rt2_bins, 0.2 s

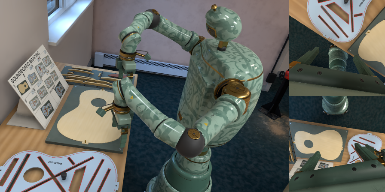R 457 29 334, 0 0 -100, -22 98 0, 110. L 479 247 228, 0 0 -100, 22 -98 0, 110. Base. Camera 568 1029 940, -17 -82 -55, -98 11 15

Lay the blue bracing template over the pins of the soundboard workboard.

0 128 128 128 128 128 128 0 128 128 128 128 128 128 0 145 113 134
